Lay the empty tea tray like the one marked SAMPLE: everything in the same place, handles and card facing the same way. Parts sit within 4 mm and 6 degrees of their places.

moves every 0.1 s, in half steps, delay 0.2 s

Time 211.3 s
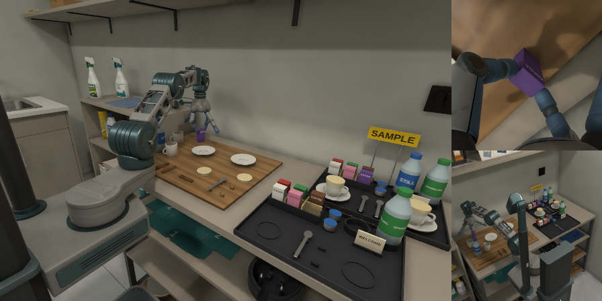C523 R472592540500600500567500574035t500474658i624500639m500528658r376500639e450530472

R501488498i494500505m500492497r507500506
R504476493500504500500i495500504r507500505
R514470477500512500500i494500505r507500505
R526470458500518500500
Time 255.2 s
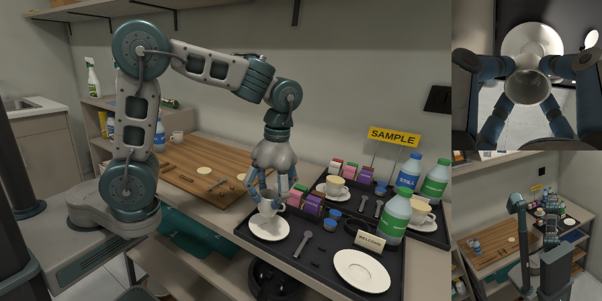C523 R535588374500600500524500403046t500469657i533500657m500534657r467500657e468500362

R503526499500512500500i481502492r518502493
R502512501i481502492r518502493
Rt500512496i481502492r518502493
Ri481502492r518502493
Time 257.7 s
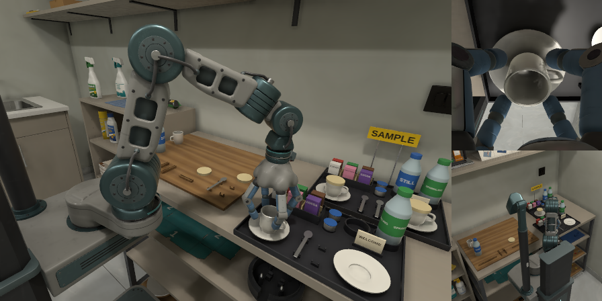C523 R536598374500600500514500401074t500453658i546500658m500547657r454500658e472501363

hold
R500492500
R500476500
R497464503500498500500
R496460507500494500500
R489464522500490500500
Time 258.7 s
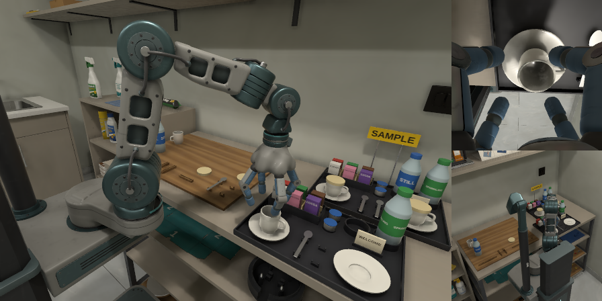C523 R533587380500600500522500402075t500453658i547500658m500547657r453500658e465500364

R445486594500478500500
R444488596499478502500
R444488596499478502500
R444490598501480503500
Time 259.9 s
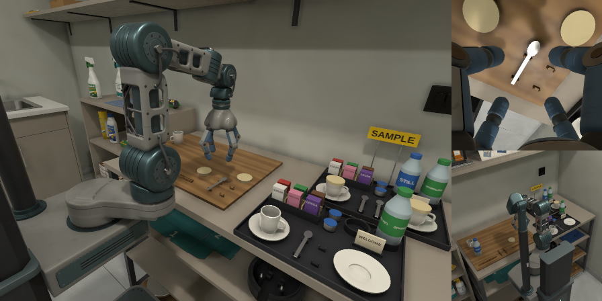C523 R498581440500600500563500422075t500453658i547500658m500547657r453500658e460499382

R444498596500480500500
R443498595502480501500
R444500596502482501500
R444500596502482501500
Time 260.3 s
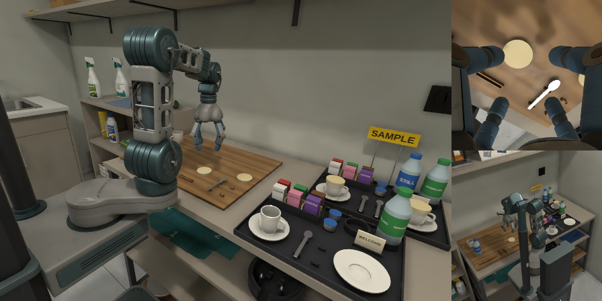C523 R486580460500600499574499433075t500453658i547500658m500547657r453500658e461499397

R444502598502480501500
R444502596500480500500
R445502594500480500500
R444504596502480501500
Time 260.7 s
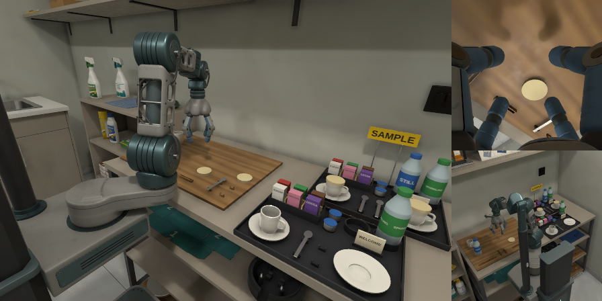C523 R474581481500600500583500444075t500453658i547500658m500547657r453500658e459502414

R443504595502480501500e482526582
R443506595503478499500e479530586
R444508596503478499500
R444510596502478501500
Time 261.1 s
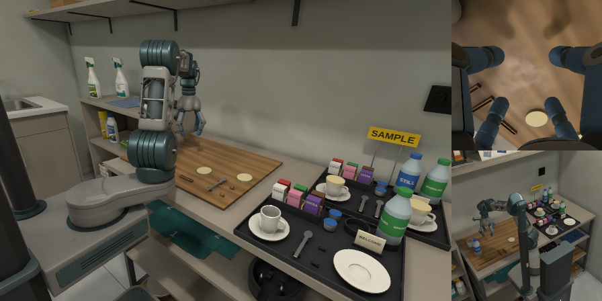C523 R462581501500600499590500457075t500453658i547500658m500547657r453500658e455507433

R445512594502478501500
R450516585500480500500
R456518572501480498500
R467520557503482499500
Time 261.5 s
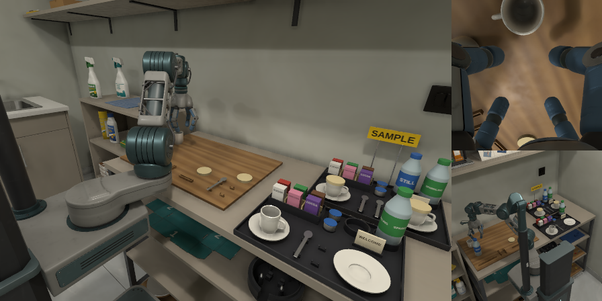C523 R450584521500600499596500472075t500453658i547500658m500547657r453500658e448515452

R480520538502486501500
R490516520502492501500
R496508507502496501500
hold
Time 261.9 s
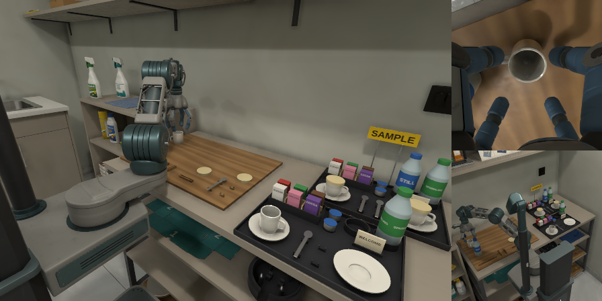C523 R444588532500600499599500483075t500453658i547500658m500547657r453500658e444521460

hold
hold
R501512498t500505500i494500500m500495500r505500500
R501524498500498500500
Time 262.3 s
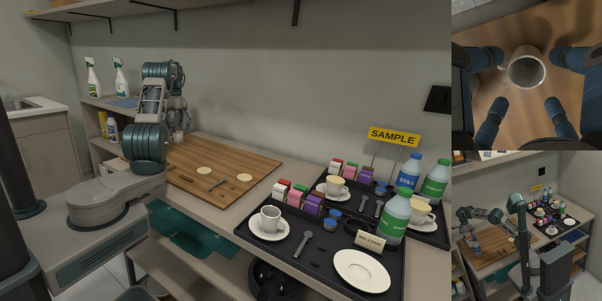C523 R443588532500600500599500484075t500453658i547500658m500547657r453500658e444520460

R503532499t500505500i494500500m500495500r505500500
R500534500t500505500i494500500m500495500r505500500
R500528500t500505500i494500500m500495500r505500500
R501522498t500505500i494500500m500495500r505500500
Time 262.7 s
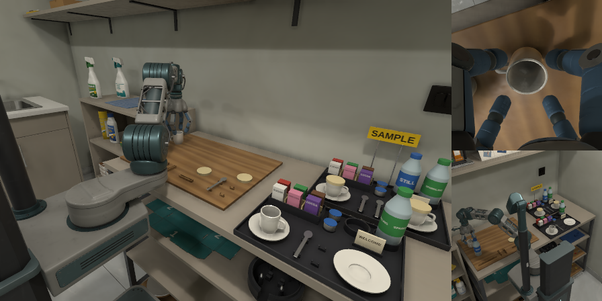C523 R444594532500600500599500485065t500458658i541500658m500542657r458500657e445521460

Rt500505500i494500500m500495500r505500500
R500504500t500505500i494500500m500495500r505500500
Rt500505500i494500500m500495500r505500500
R500500500t500501500i499500500m500495500r501500500
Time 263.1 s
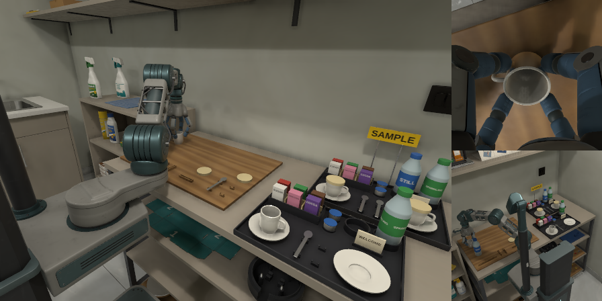C523 R444597532500600500599500485052t500465658i534500658m500536657r464500657e445522461

Rt500503499i495500498m500496499r505500499
Rt500508497i487500495m500489496r512500496
Rt500512495i481500492m500483493r519500493
R500498500t500513495i480500492m500482493r519500492
R500494500
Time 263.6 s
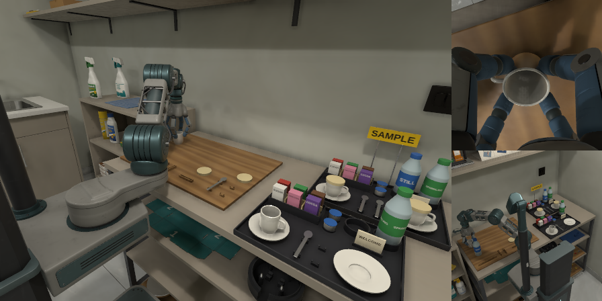C523 R444597532500600500599500485047t500467657i532500657m500533657r466500658e445522461

R501482498500498500500t500511496
R504468495500496500500
R514458481500490500500
R526452464500482500500
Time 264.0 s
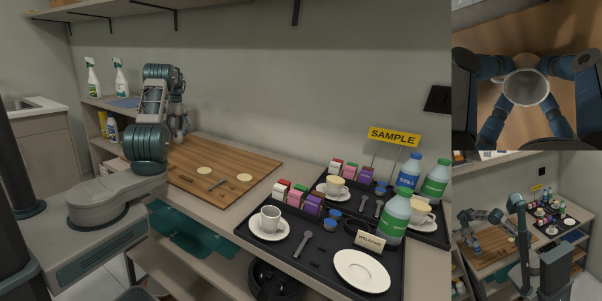C523 R444594532500600500599500487046t500468657i532500657m500533657r466500657e445521460

R542454442500478500500e531470443
R555458427500476500500
R563464415500474500500
R561470412500474500500
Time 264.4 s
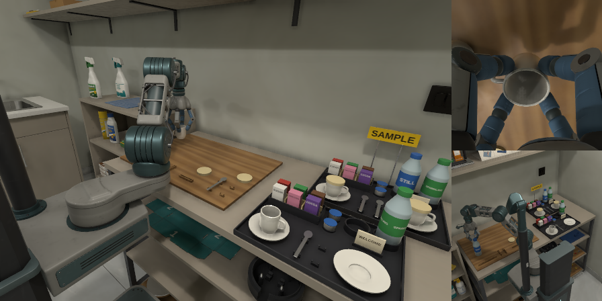C523 R452585521500600500600500502046t500468657i532500657m500533657r466500657e450514448

R562474411498474499500
R564478411497476501500
R564482411497476501500
R566484410498476499500
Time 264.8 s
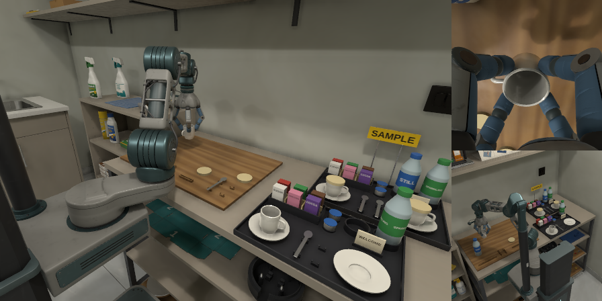C523 R465579502500600501598500521046t500468657i532500657m500533657r466500657e458507430

R564486409498476499500
R564488409498478499500
R564490409500478500500
R564490409500478500500
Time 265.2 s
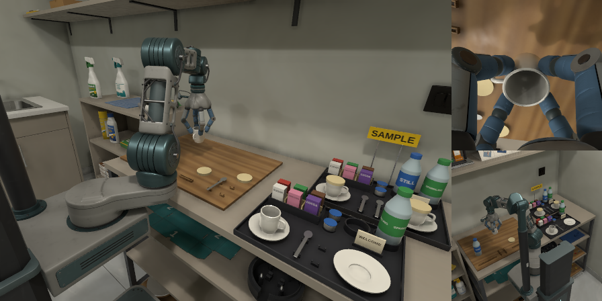C523 R479576483500600500593499538046t500468657i532500657m500533657r466500657e462502413

R564490409497478501500
R566492412497478501500
R566494410498478499500e512498437
R565494407498478499500
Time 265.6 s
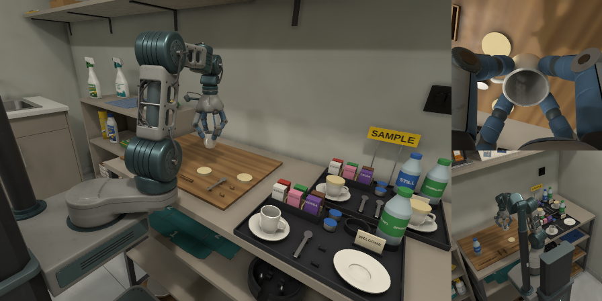C523 R493575463500600500585500552046t500468657i532500657m500533657r466500657e464500398

R564496409500478500500
R566498412500478500500
R564498411498478499500
R565498407498478499500
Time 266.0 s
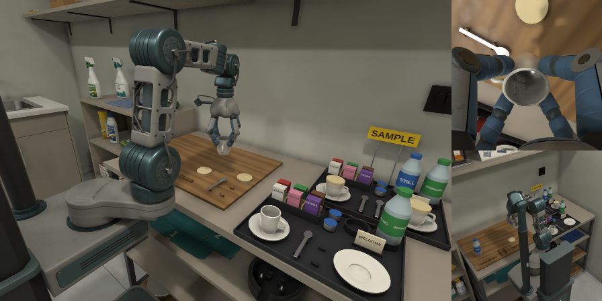C523 R507574444500600501575500566046t500468657i532500657m500533657r466500657e466500385

R564498409500478500500
R566500410500478500500
R566500410498478499500
R564502411499478497500
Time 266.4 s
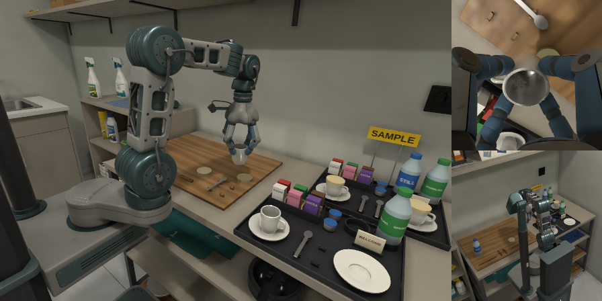C523 R521574424499600501564500577046t500468657i532500657m500533657r466500657e467500377

R564504411501478498500
R564504409500478500500
R566506410498478499500
R566506412499476497500e534514473
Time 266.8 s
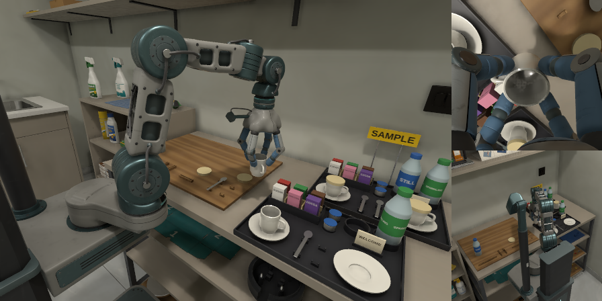C523 R535574405499600501550500587046t500468657i532500657m500533657r466500657e471501372

R564506411499476497500m500482492
R563508409500478500500
R564510411500478500500
R566512412499476497500
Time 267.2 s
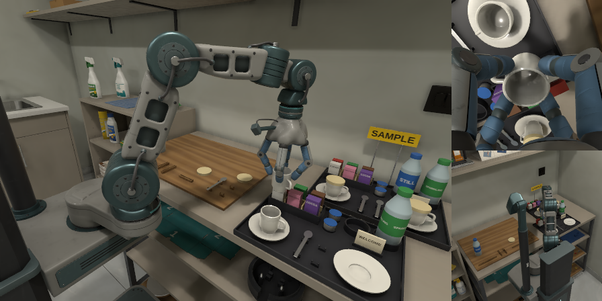C523 R549576386499600500534500594046t500468657i532500657m500533657r466500657e480504366

R564514411499476497500
R564516411499476497500
R565520414500476500500
R565522414500476500500
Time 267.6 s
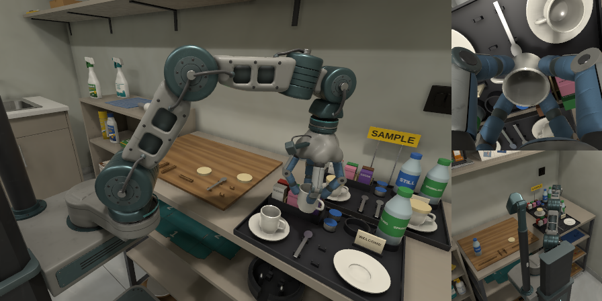C523 R562579367500600500517500599046t500468657i531500657m500533657r466500657e491511361

R565528416499476497500
R559532420499474497500
R549538432499476497500
R540540448499480497500e541560477
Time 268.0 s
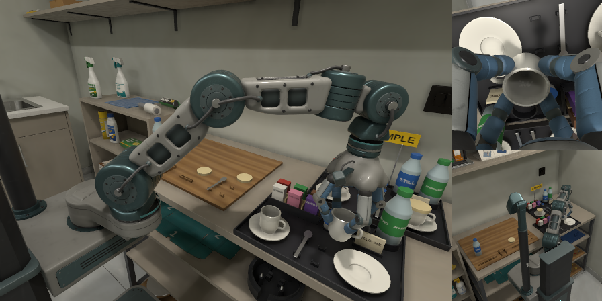C523 R575585348499600500499500600046t500468657i532500657m500533657r466500657e504522355

R527538469501484498500
R516532484501488498500
R506518495
hold
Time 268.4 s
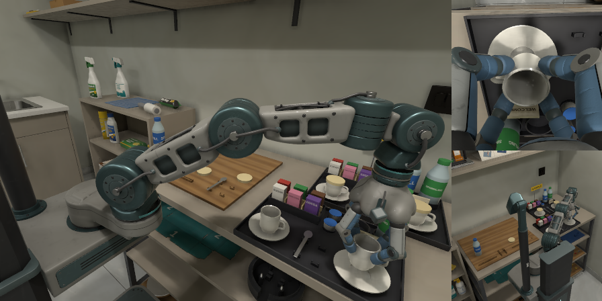C523 R581593340500600501486499599046t500468657i531500657m500533657r466500657e510532350

hold
hold
hold
hold
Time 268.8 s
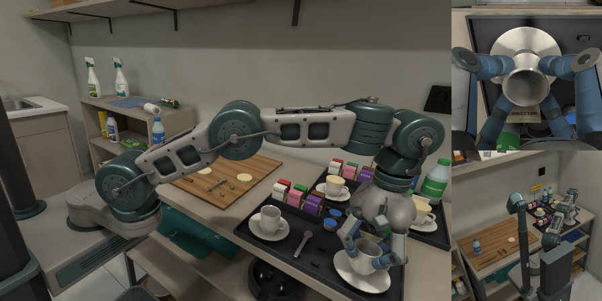C523 R582594340500600500486500599046t500468657i531500657m500533657r466500657e510532350

R500508500
R501516498500498500500
R501520498
R500516500
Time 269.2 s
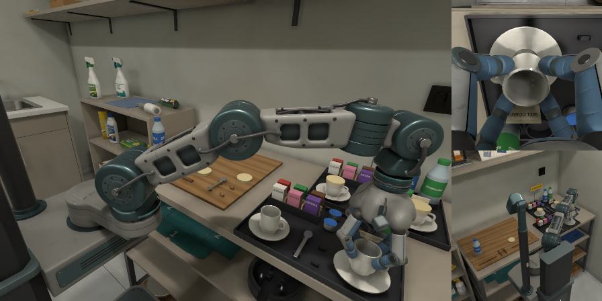C523 R582596340500600500485500599046t500468657i531500657m500533657r466500657e510533350

R500510500
hold
hold
Rt500508497i485499494m500486495r514499495
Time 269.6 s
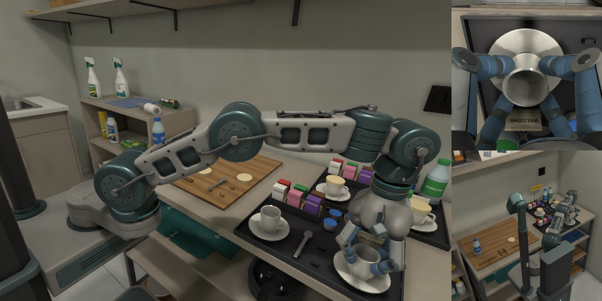C523 R582598340500600500485500599048t500467657i532500657m500534657r465500657e510533350

Rt500503499i495500498m500495498r505500498
Rt500499500i501500500m500501500r499500500
Rt500497500i503500500m500503500r497500500
Rt500495500i505500500m500505500r495500500
Rt500483500i519500500m500517500r483500500
Rt500482500i520500500m500518500r483500500
Rt500487500i515500500m500513500
hold
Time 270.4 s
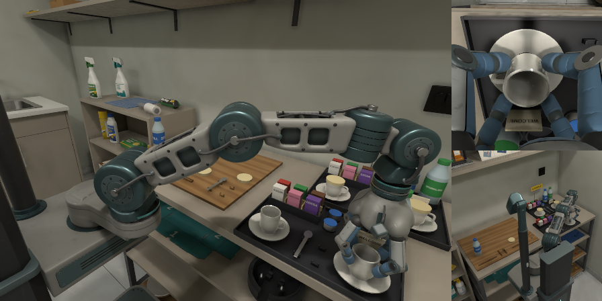C523 R582598340500600500485500599070t500455657i544500658m500544657r455500658e510533350

Ri502500500r498500500
R500496500
R500484500
R499470502
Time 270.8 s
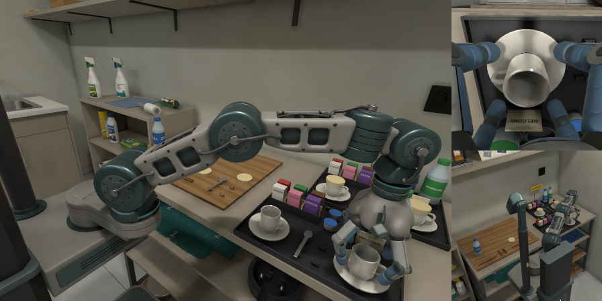C523 R582598340500600500485500599087t500447657i554500658m500553657r447500657e510533350

R496462505
R494460511
R483464526
R473470546
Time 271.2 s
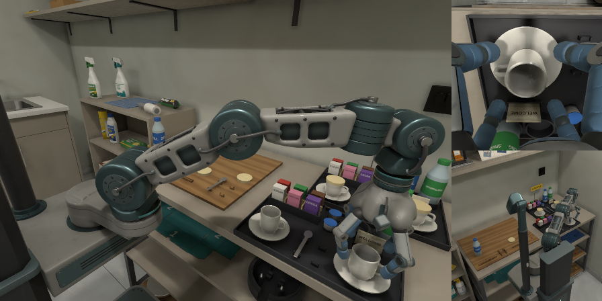C523 R581592340500600500485500599087t500447657i554500658m500553657r446500657e510531351

R462476568499502502500
R455480582
R450484591500502500500
R446488592
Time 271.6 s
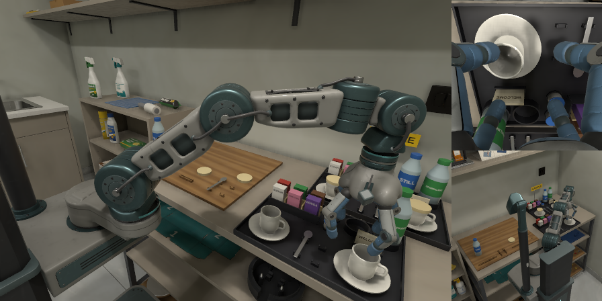C523 R575586351500600500486500599087t500447657i554500658m500553657r446500657e502521357

R445492594
R446496596499502502500
R446498596
R447498594
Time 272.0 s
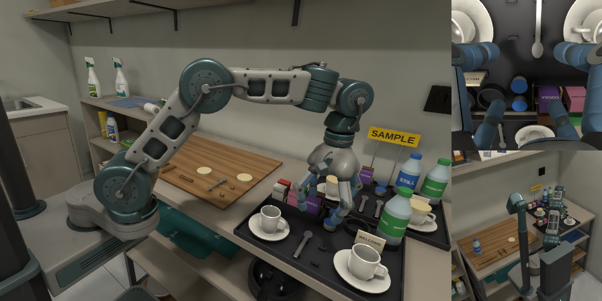C523 R564584371501600500487500599087t500447657i554500658m500553657r446500657e491511364

R449500595502502501500
R447504594
R447506594
R447508594
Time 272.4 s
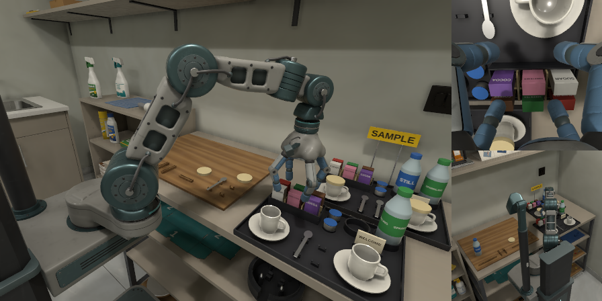C523 R553584391500600500488500599087t500447657i554500658m500553657r446500657e484507371

R449510595
R447514594500502500500
R447516594
R448520592
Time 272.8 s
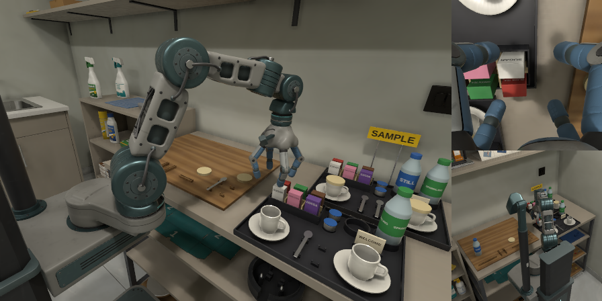C523 R542586412500600500489500599087t500447657i554500658m500553657r446500657e479504378

R450526591501502503500
R452532585
R461536571e504510535
R468538555e504512528
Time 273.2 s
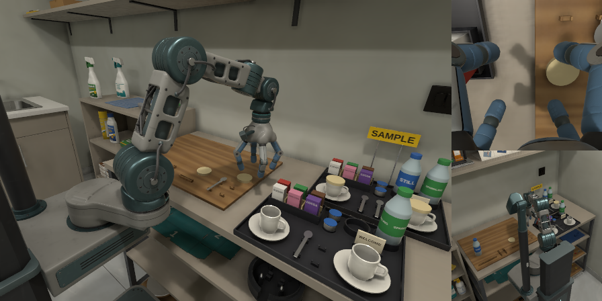C523 R531591431500600500490500600087t500447657i554500658m500553657r446500657e478505388

R481536532
R490532518
R498518506
R500506500
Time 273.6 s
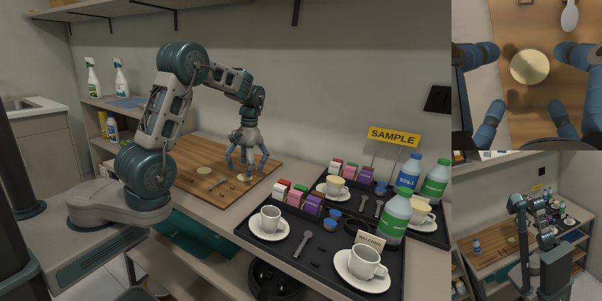C523 R525598441500600500490500600087t500447657i554500658m500553657r446500657e479507393

hold
R500500500500502500500
hold
hold
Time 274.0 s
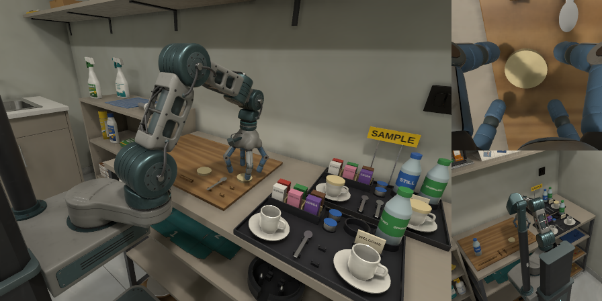C523 R524600442500600500491500600087t500447657i554500658m500553657r446500657e479507393

R500508500t500505500i495500500m500495500r505500500
R500518500
R500524500t500505500i495500500m500495500r505500500
R498526499t500505500i495500500m500495500r505500500
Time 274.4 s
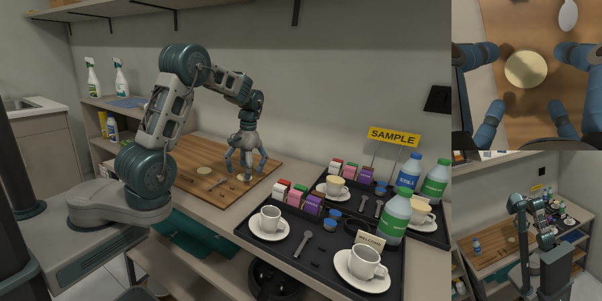C523 R524601442500600500491500600083t500449657i552500658m500551657r448500657e480507394

R500522500t500505500i494500500m500495500r505500500
R500518500t500505500i494500500m500495500r505500500
Rt500505500i494500500m500495500r505500500
Rt500505500i494500500m500495500r505500500
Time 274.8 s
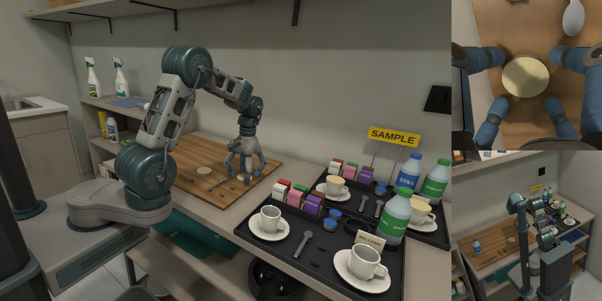C523 R524606442499600500491500600071t500455657i545500658m500545657r454500657e481508395

Rt500505500i494500500m500495500r505500500
Rt500505500i494500500m500495500r505500500
Rt500505500i494500500m500495500r505500500
Rt500505500i494500500m500495500r505500500
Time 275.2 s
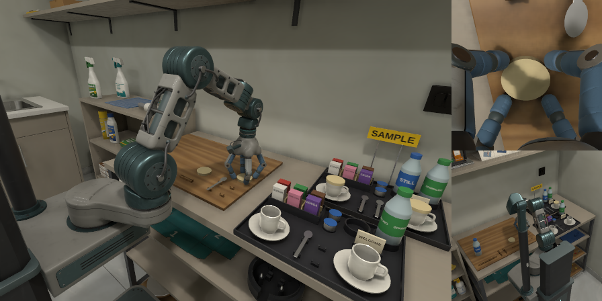C523 R524607442500600500491500600059t500462657i538500658m500540657r460500657e481508395

Rt500501499i496500498m500497499r503500499
Rt500502499i495500498m500496499r504500499
Rr504500498
R500500500
R500496500
R501484498
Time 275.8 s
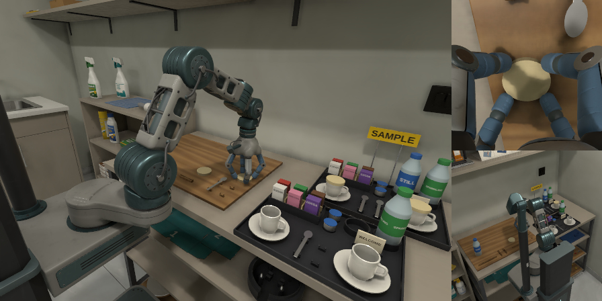C523 R524607442500600500491500600055t500464657i536500658m500538658r462500657e481508395

R502470494
R505460478
R506454460t500502500i497500499m500497499r503500500
R512452437t500503501i498500501m500497501r501500502
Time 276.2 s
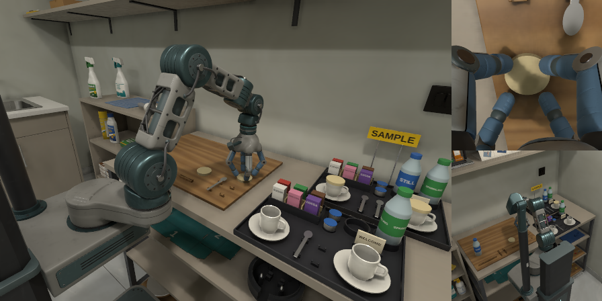C523 R525601440500600500491500600050t500466657i532500657m500535657r465500656e479507392

R513452418t500503501i498500501m500497501r502500502
R515456406500502500500t500504500i498500501m500497501r503500501
R516460402t500505500i496500500m500495500r505500500
R514474431t500505500i496500500m500495500r506500500
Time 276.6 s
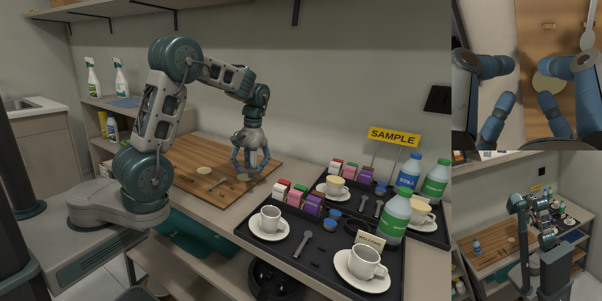C523 R528591424500600500492500600043t500469658i530500657m500531658r467500658e474503380

R505490470t500505500i496500500m500495500r505500500
Rt500505500i496500500m500495500r505500500
Rt500505500i496500500m500495500r505500500
R500500500500500500500t500505500i496500500m500495500r505500500
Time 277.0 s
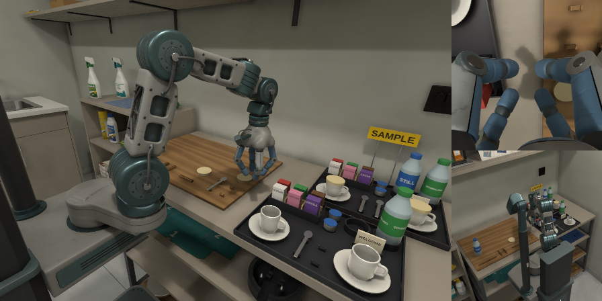C523 R529588415500600500492500600031t500476657i525500657m500526658r474500658e472502375

Rt500505500i496500500m500495500r505500500
Rt500505500i496500500m500495500r505500500
Rt500505500i496500500m500495500r505500500
Rt500505500i496500500m500495500r505500500
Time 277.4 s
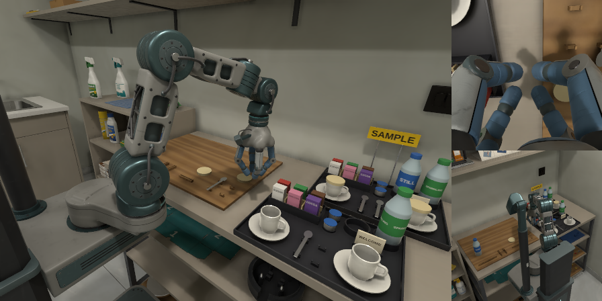C523 R529588415500600500492500600019t500482658i520500657m500520658r479500658e472502375

Rt500505500i495500500m500495500r505500500
Rt500505500i495500500m500495500r505500500
Rt500505500i495500500m500495500r506500500
Rt500505500i495500500m500494500r506500500
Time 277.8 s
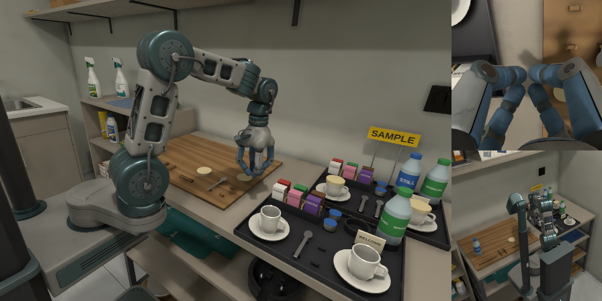C523 R529588415500600500492500600007t500488658i515500657m500514658r485500658e472502375

R499498504t500491500i507500500m500508500r493500500
R498494514t500476501i519500500m500521500r480500499
R495496530t500471500i530500499m500531499r475500498
R491504549t500478499m500525499r475500499
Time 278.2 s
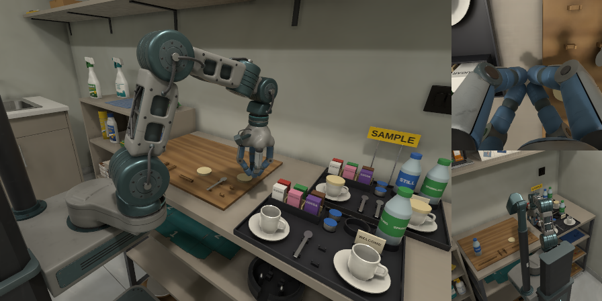C523 R529588416500600500492500600020t500480659i520500658m500519658r480500658e472502376

R489516568t500487498
R487526580498498499500i506500500
R487534582t500497500
R486538571
